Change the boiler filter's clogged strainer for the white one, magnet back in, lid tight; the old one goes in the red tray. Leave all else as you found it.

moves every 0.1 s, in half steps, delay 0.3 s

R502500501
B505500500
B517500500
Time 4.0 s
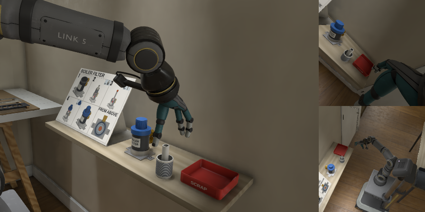C515 R507555377500600500569500572081t513490603i518589604m503590605e416502337

B533500500
B547499500
B555499500
B558499499
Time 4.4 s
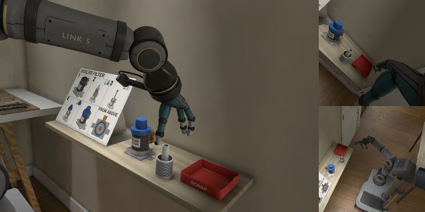C515 R510555379500600500569499572081t513490603i518589604m503590605e418502339

B556499499
B547499500
B534500500
B517500500
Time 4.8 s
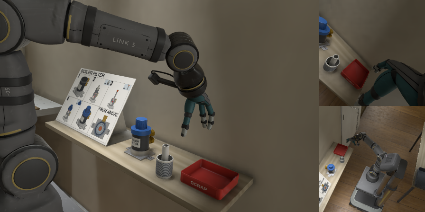C515 R528555398500600500569500572081t513490603i518589604m503590605e436502358

hold
hold
hold
hold
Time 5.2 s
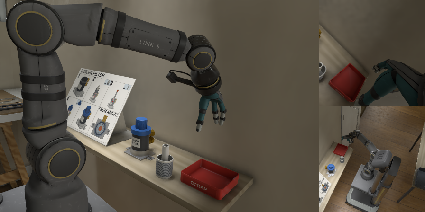C515 R535556405500600500569500572081t513490603i518589604m503590605e443502365

hold
hold
R487500523493512508500t500504501i500496501m500496500
R469500547487530517500t500510501i500490501m500490500
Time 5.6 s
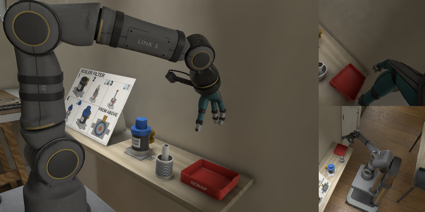C515 R534555404500600500569500572081t513490603i518589604m503590605e443502364

R445498580482556524500t500506502i500496501m500497500
R432496597484582525500t500502500i500499500m500499500
R425494607490602520500t500503500i500497500m500496500
R423496606493614517500t500510501i500493501m500495500
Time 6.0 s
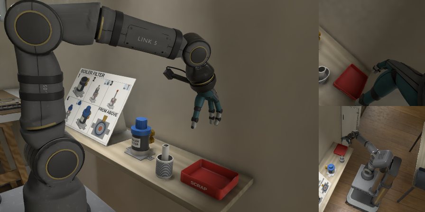C515 R531555408494600496576507565073t513496605i518582606m503583605e443502365

R424496603499620512500t501522501i500486501m500492500
R425496599501622511500t500497499i500500499m500498500
R423498598502622507500t500496499i500502499m500498500
R421500600503622505500t500507499i500495500m500495500
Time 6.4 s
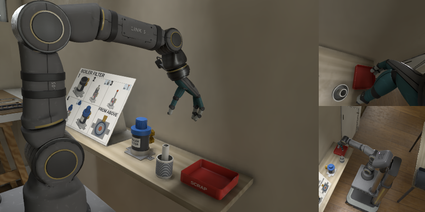C515 R517555426479598497597521511063t513503606i518577606m503580605e442502369

R415504604501618502500t500495499i500502500m500501500
R414508608502612501500t500494499i500504500m500503500
R421512598500590500500i500506499
R437516577500566500500
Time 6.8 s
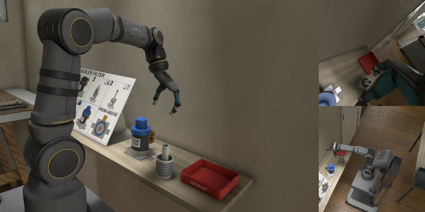C515 R503554444479597515579525444052t513509606i518572606m503575605e450502380

R462512545500538500500
R483508522
R496502505
hold
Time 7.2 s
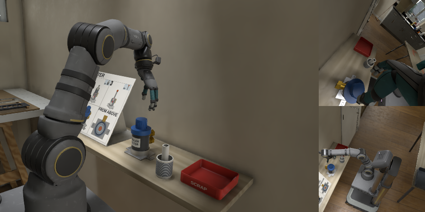C515 R490556460489597523542525413065t513500605i518578605m503578605e459508395

hold
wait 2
R502498499
R504498499
hold
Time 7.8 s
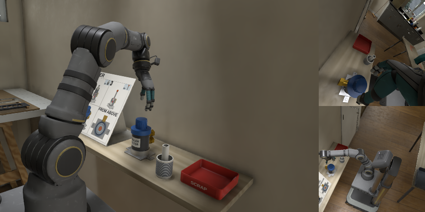C515 R489557462490597524538525411066t513500605i518578605m503579605e459509398

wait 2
R491512495
R481526492
R481542492502502501500
R488546497
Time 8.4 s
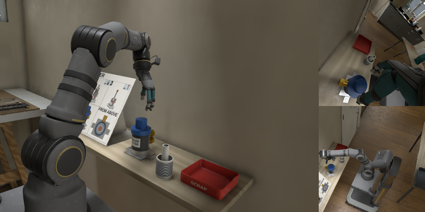C515 R489557462490597524538525411066t513500605i518578605m503579605e459509398

R496536499
hold
hold
R502500499
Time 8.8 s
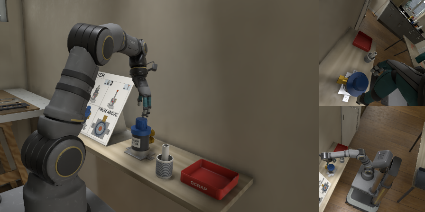C515 R486564461490597524537526411066t513500605i518578605m503579605e458508396

hold
R502502499t500501500i500497500m500497500
R502512501t500504500i500494500m500495500
R502522501m500495500
R502532499t500504500i500494500m500495500
R501536498499500502500t500504500i500495500m500495500
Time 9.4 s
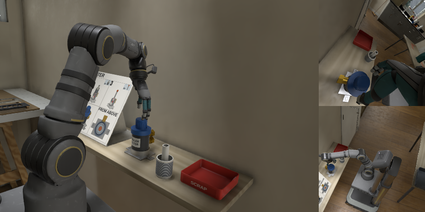C515 R486565461490596524537526411063t513501605i518577605m503577605e458508396

R501536498i500495500m500495500
R501534498t500504500i500495500m500495500
R502526499i500495500m500495500
R502518499t500504500i500495500m500495500
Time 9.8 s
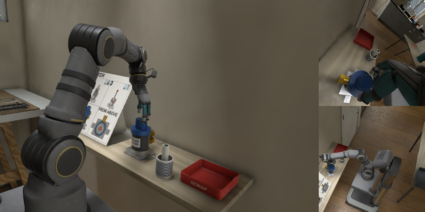C515 R486570461490596524537526411053t513505605i518570605m503571605e459508397

Rt500504500i500495500m500495500
Rt500504500i500501500m500495500
Rt500504500m500495500
Rt500506499i500495499m500498499
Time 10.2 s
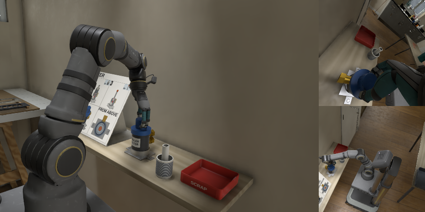C515 R486575461490596524537526411043t513509605i518565605m504565605e459509397

Rt501517497i500487498m500495498
Rt501522495i499485497m500492497
Ri499486497
R502500501t502522495i499484497m500490498
Rt502523495
Rt503526493i499481495m501489497
Rt503529491i499480494m501488496
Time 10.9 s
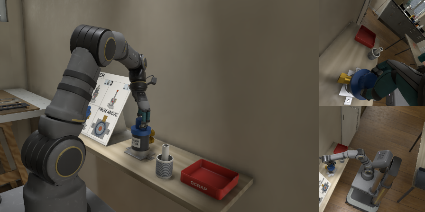C515 R487576461490597524537526411036t512514604i518563605m503562605e459509398

R500500500500498500500t503531491i500479494
R502500501502486501500i500479494
R502500501502472501500
R503500503502458501500
R503500503502446501500
R505500504502434501500
R507500506502422501500
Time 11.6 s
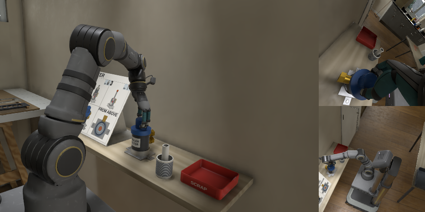C515 R486576461488597523543526413035t514514604i518562605m503561605e459509397

R507500506502400501500t495530491
R506500508502378501500
R503500509502362501500
R500500506502358501500
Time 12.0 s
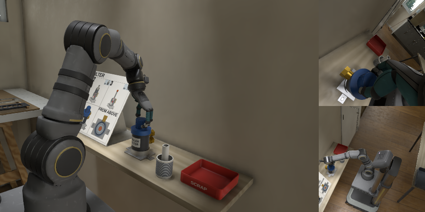C515 R486576460480597516574525438035t518514605i517562605m503561605e456506392

R498500506501358502500
R499500504499358502500
R497500503499358502500
R497500503499358502500
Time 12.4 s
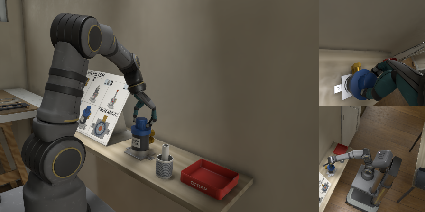C515 R487575461474597499597526500035t512514604i518562605m503562605e453504386

R496500501499360502500
R496500501499360502500
R496500499499360504500
R496500499497358503500
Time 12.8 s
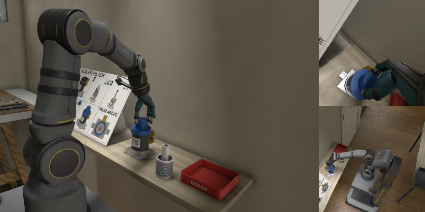C515 R487575462484597480564526572035t512514604i518562605m503562605e450502380

R497500497497358503500t503530491
R497500497498358501500
R497500495498358501500
R498500493498358501500e562528537
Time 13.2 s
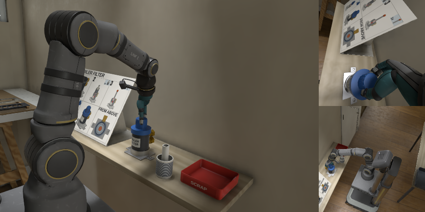C515 R486575462504597475490526596035t512514604i519562605m503562605e454503382

R500500494498358501500
R500500492498358501500
R502500492496358499500
R504500493497358497500
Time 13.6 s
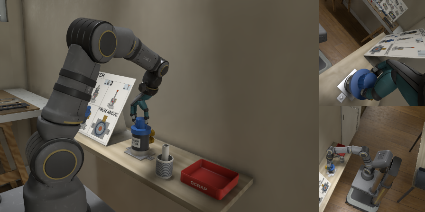C515 R486575462522597486421526556035t512514604i519562605m503562605e463506388

R504500493499358498500
R506500493499366498500
R505500497499406498500
R504500499499452498500
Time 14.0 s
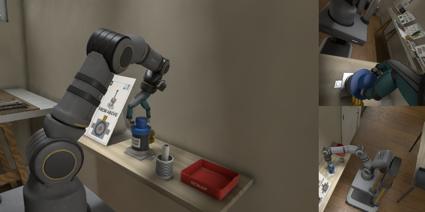C515 R486575461525597507406526478035t513514604i519562605m503562605e471512395

hold
hold
R502500501501500498500
Rt502523494i499484496m501491497
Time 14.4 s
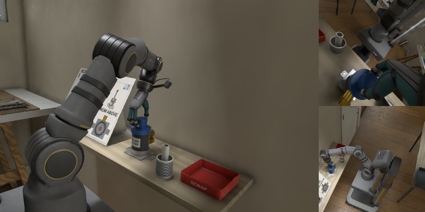C515 R486575461516597520437526427035t512514604i519562605m503562605e472514398

R502500501501506498500t501508499i499494499m500497499
R502498501501514498500t500499500i500501500m500501500
R502498501501526498500t500499500i500501500m500501500
R502500501501540498500t500499500i500501500m500502500
R501500502500572500500t500498500i500502500m500502500
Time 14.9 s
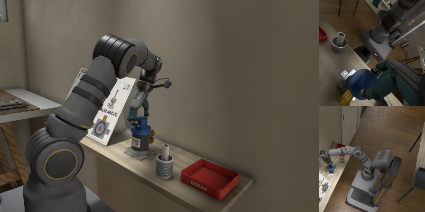C515 R486575461516597519437525427036t513514604i518563605m503562605e472514398

R501500504502604501500t500495500i500505500m500505500
R500498506502628501500t500496500i499505500m500505500
R501498504500636500500t500499500m500503500
R501498504500638500500i499500500
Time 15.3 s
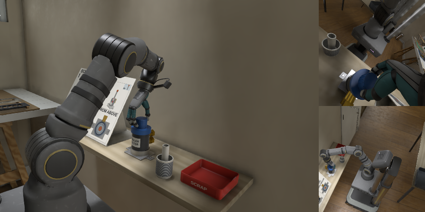C515 R486575461521597515422526443041t512511605i519566605m503565605e472514397

R501498504500640500500t501502500m500499500
R503500505502640501500
R505500504502640501500i500499500
R506500502502638501500
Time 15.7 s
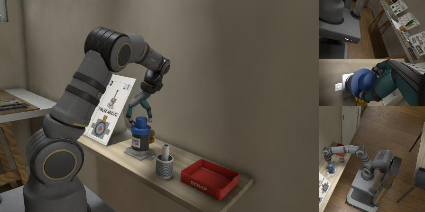C515 R486575461526596496405527515048t512509605i518570605m503569605e468510392

R506498502500638500500
R506498502500638500500
R506498500500638500500
R507498498502638501500
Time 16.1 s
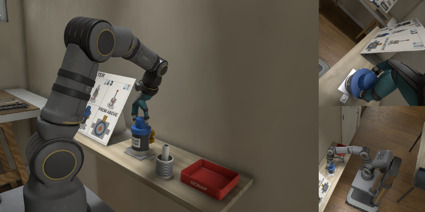C515 R486575461515596478447527581046t513510605i518569605m503569605e459505386

R507498498502640499500
R505498497502640499500
R504500499501640498500
R503500497500640500500
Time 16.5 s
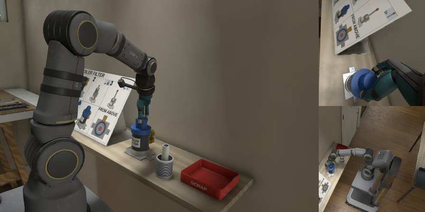C515 R486575461494596474524527593046t513510605i518569605m503569605e452503381

R506500495500640500500
R504500495500640500500
R502498494501640498500
R502498494499640498500
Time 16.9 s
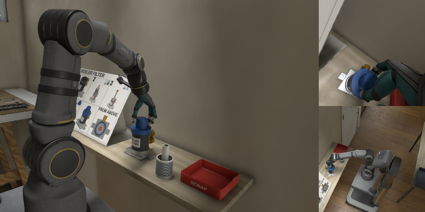C515 R486575461477596487585527545046t513510605i518569605m503569605e450503382

R500500494498640499500
R499500496500640500500
R497500497500632500500
R499500498498592499500
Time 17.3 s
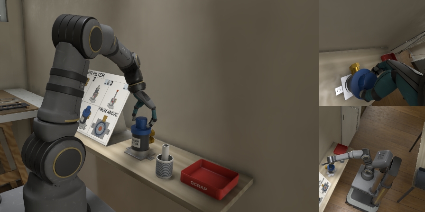C515 R487575461476596512587526458046t513510605i518569605m503569605e455506391

R501500498498548499500
R501500498
hold
hold
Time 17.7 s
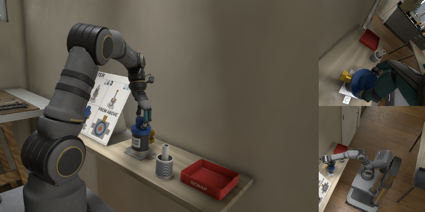C515 R486575461488596524543526413046t513510605i518569605m503569605e458508397

R502500501500492500500t500503500i500497500m500497500
R502500501500486500500t500505500i500495500m500495500
R502500501500480500500i500495500m500495500
R502500499502478501500t500504500i500499500m500495500
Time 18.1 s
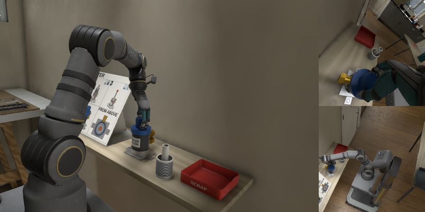C515 R486575461490597524537526411046t513510605i518569605m503568605e459509398

R502500501502466501500i500497500m500499500
R504498501500450500500t500512498i500492499m500497499
R503498503500416500500t500520495i500486497m500494498
R505498504500384500500t501521495i500485497m500493498
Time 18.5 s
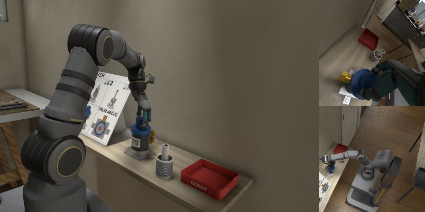C515 R486575461487597523547526416039t513513605i517566606m503564606e458508397

R505498504499362502500t501522495i500484497m501491498
R503498505499354502500
R503498505500352500500
R500498506502350501500
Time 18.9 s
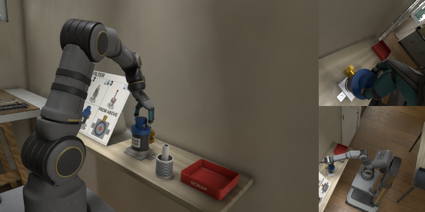C515 R487575461478597513583526450036t513515604i518565605m503564605e456506393

R498498506502350501500
R498498506499352502500
R497498503499352502500
R497498503499352502500
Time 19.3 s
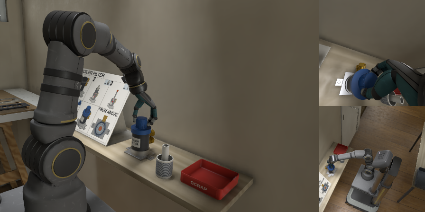C515 R487575461476597491591526533036t513515604i518564605m503564605e451503384

R496498501500350500500
R496498501500350500500
R496498499500350500500
R496498499499350502500e561516533
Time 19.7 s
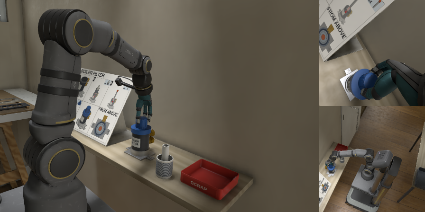C515 R486575461491596475532527591036t512515604i518564605m503564605e450502380

R497498497499350502500
R497498497499350502500
R497498495498350499500
R500498494498352499500
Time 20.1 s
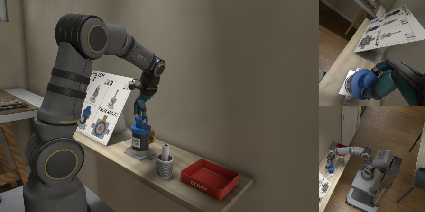C515 R486575461514597478450526582036t513515605i518564605m504563605e457504384

R500498494499352498500
R502498494499352498500
R504498495499350498500
R504498495499358498500
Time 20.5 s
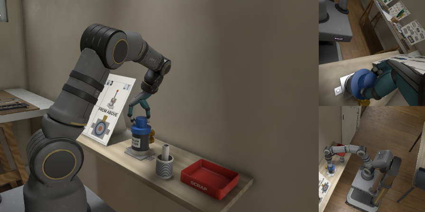C515 R486575461525597497404525513036t513515605i518564605m504563605e467509391

R503498497499400498500
R502498499501448498500
hold
hold
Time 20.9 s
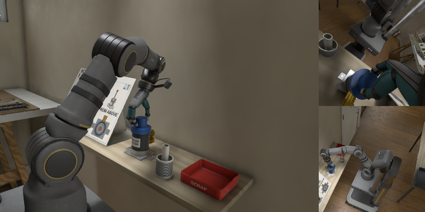C515 R486574461518597518428526436036t513515605i518564605m504563605e472513397

hold
R502500501501506498500t501517497i499489498m500494499
R502500501501514498500t500506499i500496499m500498499
R502500501501524498500t500499500i500501500m500501500
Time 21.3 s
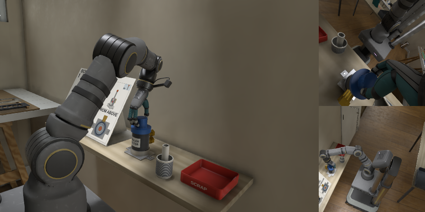C515 R486574461516597520437526427036t514515605i518564605m504563605e472514398

R500498500501538498500t500499500i500501500m500501500
R499498502500572500500t500498500i500501500m500502500
R499500502500606500500t501498500i500502500m500502500
R501500504500628500500t501496500i500504500m500504500
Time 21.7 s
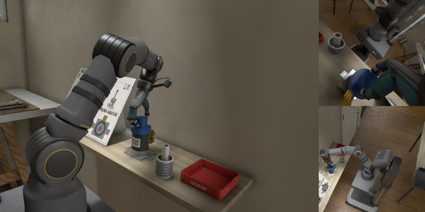C515 R486574461518597518431526433039t513513605i519566605m504565605e472514398

R501500504500636500500i500503500m500503500
R501498504500638500500t500498500i500501500
R503498505502640501500t499500500i499499500
R503498505502640501500
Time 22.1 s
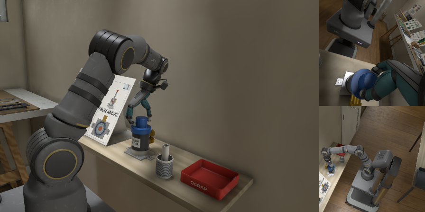C515 R486575461527596501404527494047t514509605i519569605m504568605e470511394

R505498504502638501500
R506498502500638500500
R506498502500638500500
R506498502500638500500
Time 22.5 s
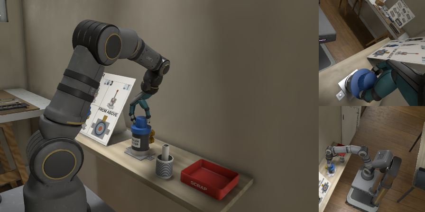C515 R486574462519596481432527568047t513509605i518569605m504569605e462506387

R506500500502638501500
R507500498502638501500
R507498498502640499500
R505498497501640498500
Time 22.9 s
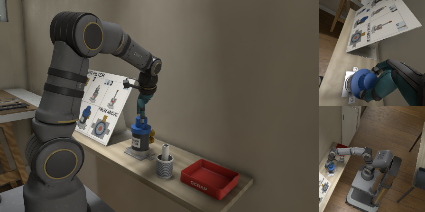C515 R486574461502596473494527596047t513509605i518568605m504569605e455503383

R504498499501640498500
R505498497500640500500
R506498495500640500500
R504500495500640500500
